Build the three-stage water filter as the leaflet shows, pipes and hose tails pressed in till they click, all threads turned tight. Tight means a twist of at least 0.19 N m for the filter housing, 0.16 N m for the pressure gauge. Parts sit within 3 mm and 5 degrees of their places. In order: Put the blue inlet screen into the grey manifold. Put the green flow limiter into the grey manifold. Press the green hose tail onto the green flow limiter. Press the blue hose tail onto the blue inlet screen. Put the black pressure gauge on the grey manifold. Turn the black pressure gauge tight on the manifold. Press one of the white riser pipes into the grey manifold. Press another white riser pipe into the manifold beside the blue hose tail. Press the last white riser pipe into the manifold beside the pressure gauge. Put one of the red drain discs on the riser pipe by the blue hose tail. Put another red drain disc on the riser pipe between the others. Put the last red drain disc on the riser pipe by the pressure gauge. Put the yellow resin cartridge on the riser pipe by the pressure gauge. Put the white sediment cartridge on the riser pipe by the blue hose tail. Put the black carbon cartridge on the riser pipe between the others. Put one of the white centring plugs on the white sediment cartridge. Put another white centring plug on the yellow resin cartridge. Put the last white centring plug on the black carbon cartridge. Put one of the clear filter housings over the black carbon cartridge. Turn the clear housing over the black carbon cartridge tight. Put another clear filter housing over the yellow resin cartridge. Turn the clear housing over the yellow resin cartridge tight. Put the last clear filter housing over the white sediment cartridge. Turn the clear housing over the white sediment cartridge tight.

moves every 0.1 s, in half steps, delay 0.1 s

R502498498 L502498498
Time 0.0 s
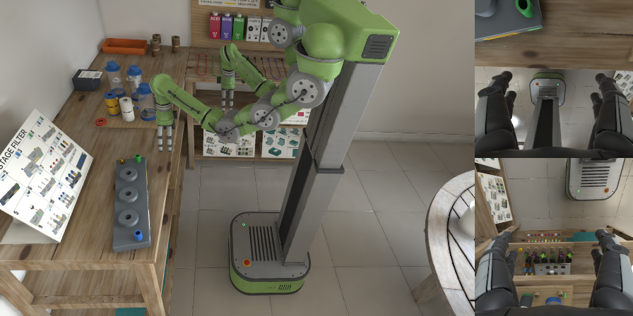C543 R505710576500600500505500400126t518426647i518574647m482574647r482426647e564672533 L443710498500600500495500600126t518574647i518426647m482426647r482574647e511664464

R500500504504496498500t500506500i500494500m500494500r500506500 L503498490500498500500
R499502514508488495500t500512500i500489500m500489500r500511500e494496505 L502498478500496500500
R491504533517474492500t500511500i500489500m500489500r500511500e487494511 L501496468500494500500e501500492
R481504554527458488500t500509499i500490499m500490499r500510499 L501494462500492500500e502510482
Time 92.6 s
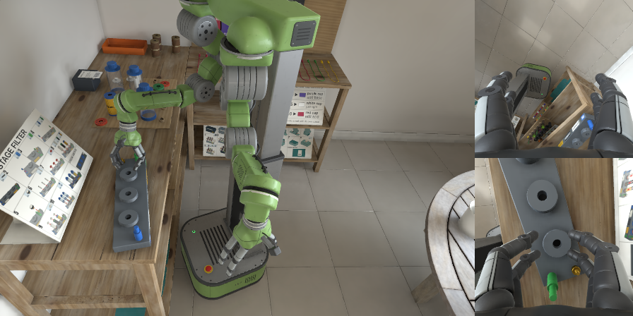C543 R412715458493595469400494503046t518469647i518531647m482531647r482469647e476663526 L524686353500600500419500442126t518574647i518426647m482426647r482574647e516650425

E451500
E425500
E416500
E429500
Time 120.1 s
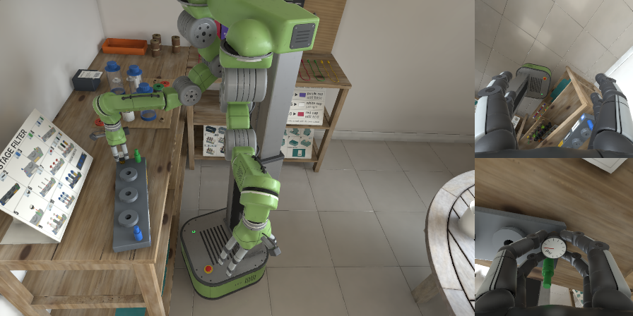C543 R397722479500600501472499596018t519483646i518517646m482518645r482482646e464662518 L524686353500600500419500442126t518574647i518426647m482426647r482574647e516651424

R502498502500536500500
Re500506500
hold
hold
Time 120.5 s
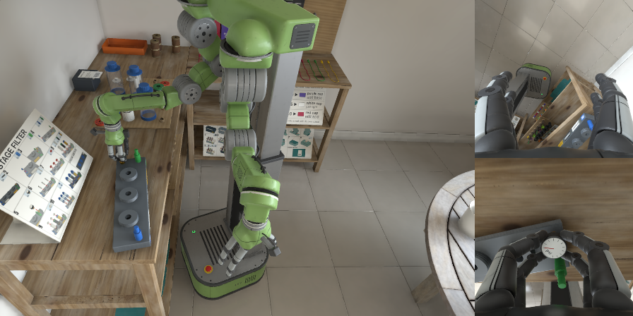C543 R397722479500600501494499600018t519483646i518517646m482518645r482482645e464663518 L524686353500600500419500442126t518574647i518426647m482426647r482574647e516651424

Rt499519491i501473487m501473487r501527487
Rt500507498i500490497m500490497r500510497
Rt500499500i500501500m500501500r500499500
Rt500499500m500501500
Rt500499500i500501500m500501500r500499500
Rt500498500i500501500m500501500r500499500
Rt500496500i500503500m500503500r500497500
Rt499496499i500503499m500503499r500497499
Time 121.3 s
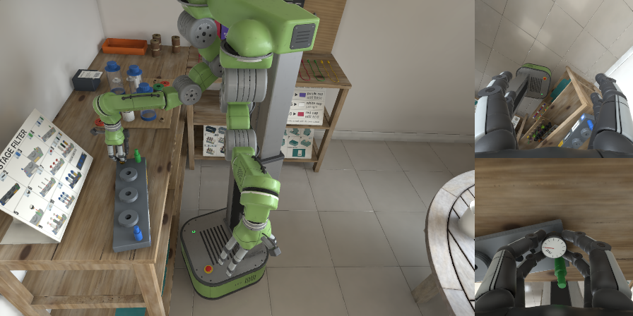C543 R397722479500600501494499600024t520481646i518520646m482520646r482480646e464662518 L524686353500600500419500442126t518574647i518426647m482426647r482574647e516651424

Ri500503499m500503499r500497499
Rt500500499m500501500r500499500
R500496502498496500500t500498501i500503501m500502501r500498501
R500490502498476500500m500502501r500498501
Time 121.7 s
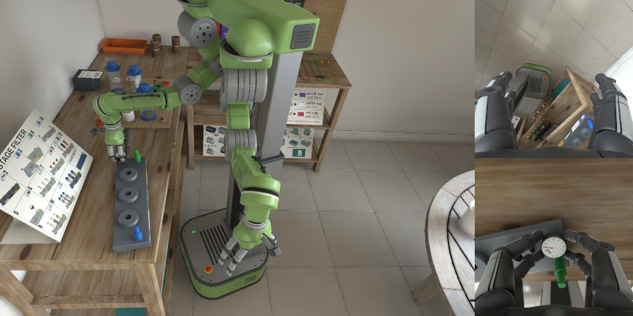C543 R397722479500600501494499600031t519477645i518523645m482523645r482476646e464663518 L524686353500600500419500442126t518574647i518426647m482426647r482574647e516651424

R502486502500450500500t499497501i500502501m500502501r500498501
R502486502500422500500
R500486502500402500500i500501500
R500492502500396500500m500501500r500499500
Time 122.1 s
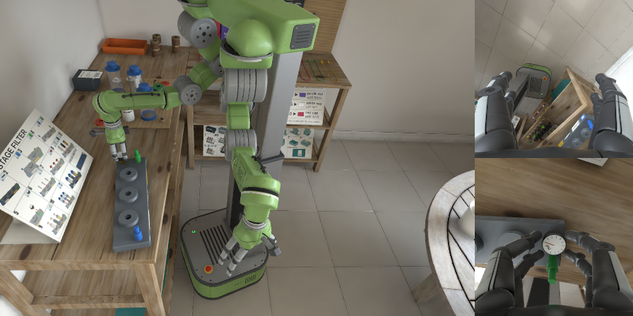C543 R397719479500600500450500587035t518474646i518525646m482525647r482475647e464663518 L524686353500600500419500442126t518574647i518426647m482426647r482574647e516651424

R500496502500394500500
R502500502500392500500e498520498 Le500498500
R500498502500392500500
R500500502500392500500
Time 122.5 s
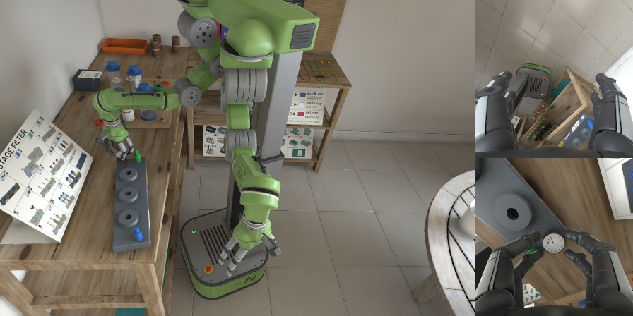C543 R397719479499600500406499534036t518474646i518526646m482526647r482474647e464666518 L524686353500600500419500442126t518574647i518426647m482426647r482574647e516651424

R502500502500392500500
R502500502500392498500
R500498502500392498500
R500498502500394500500e496520498 Le500498500
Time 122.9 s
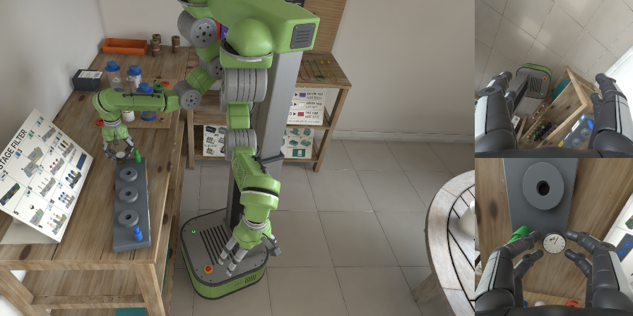C543 R397719479500600500411500454036t518474646i518526646m482526647r482474647e463669518 L524686353500600500419500442126t518574647i518426647m482426647r482574647e516651424

R500498502500394500500
R502500502500394500500
R502500502500394500500
R502500502500392500500
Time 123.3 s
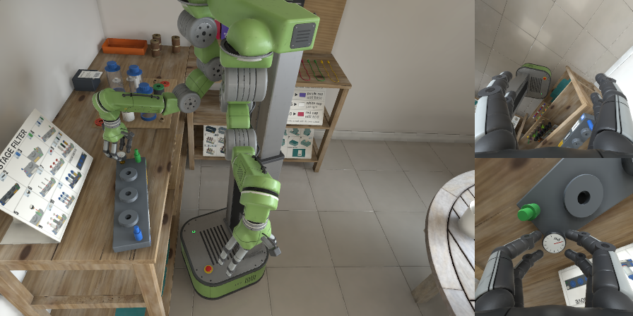C543 R397719479500600500482500402036t518474646i518526646m482526647r482474647e462673517 L524686353500600500419500442126t518574647i518426647m482426647r482574647e516651424

R502500502500392500500
R500498502500392500500
R500498500500392500500
R500500502500394500500
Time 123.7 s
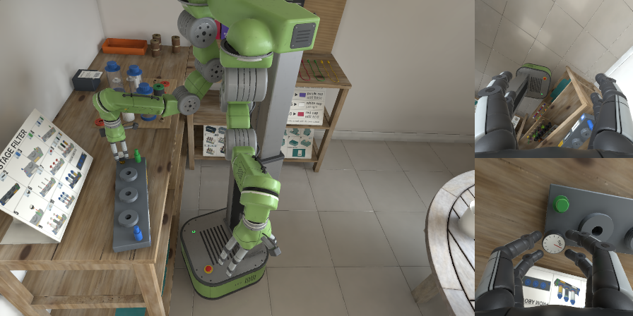C543 R398719479500600500551500414036t518474646i518526646m482526647r482474647e462675517 L524686353500600500419500442126t518574647i518426647m482426647r482574647e516651424

R502500502500392500500
R502504502500392500500e496520498 Le500498500
R502510502500396500500t500502500i500498500m500498500r500502500
R500514502500414500500t500505499i500493498m500492498r500508498
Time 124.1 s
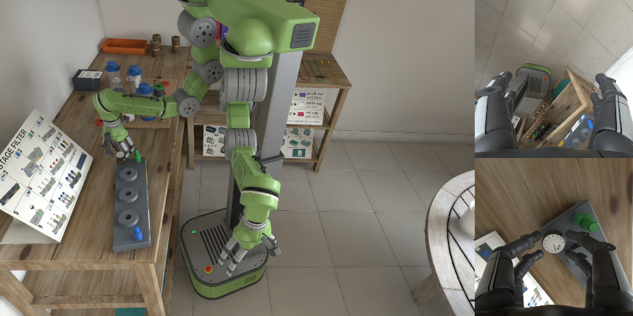C543 R398719479500600500598500479036t518474646i518526646m482526647r482474647e461678517 L524686353500600500419500442126t518574647i518426647m482426647r482574647e516651424

R500514502500436500500t500502500i500498500m500498500r500502500
R502508502500466500500t500504500i500496500m500496500r500504500
R502502502500490500500t500503501i500497501m500497501r500503501
Rt500504500
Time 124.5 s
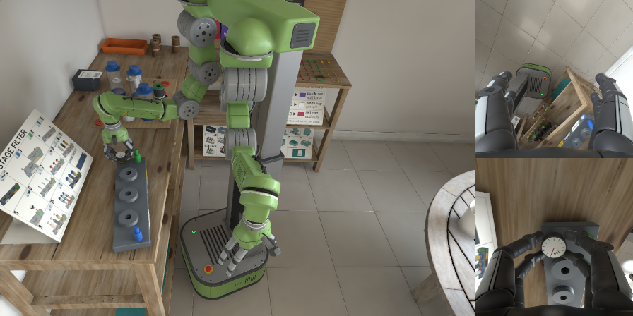C543 R397722479500600500596500527029t518477646i518522646m482522646r482478646e461680517 L524686353500600500419500442126t518574647i518426647m482426647r482574647e516651424

Rt500499500i500496500m500499500r500505500
Rt500509496i500487495m500486495r500513495
Rt500520492i500473488m500473488r500527488
Rt500524490i500469484m500468484r500532483
R502498502500504500500t500518493i500475489m500475489r500526488
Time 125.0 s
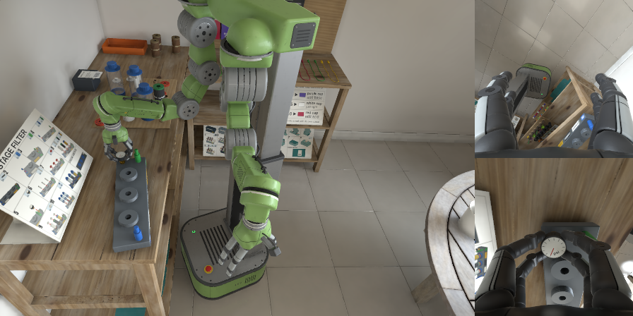C543 R397722479500600500596500528022t518481646i518519646m482518646r482481646e461680517 L524686353500600500419500442126t518574647i518426647m482426647r482574647e516651424

R502498504500524500500
R502498504500550500500
R502498502500578500500t499518492i500474487m500474487r500527487
R502498502500598500500t499521491i500470485m500471485r500530485
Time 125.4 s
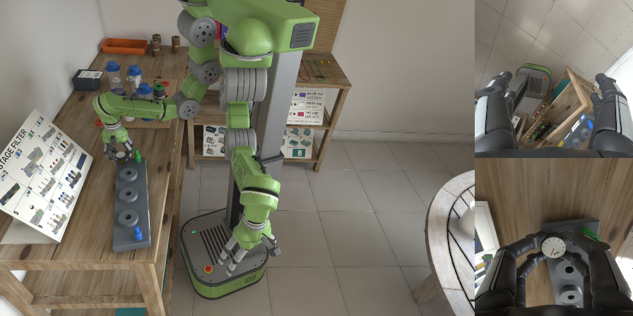C543 R397722479501600500600499509021t519482646i518518646m482518646r482482646e461679517 L524686353500600500419500442126t518574647i518426647m482426647r482574647e516650424

R502498504500606500500t499523489i500467483m500468483r500533482
R502498504500608500500t499524488i500466481m500466481r500535480
R502498504500608500500e502494502
R502498504500608502500r500535481
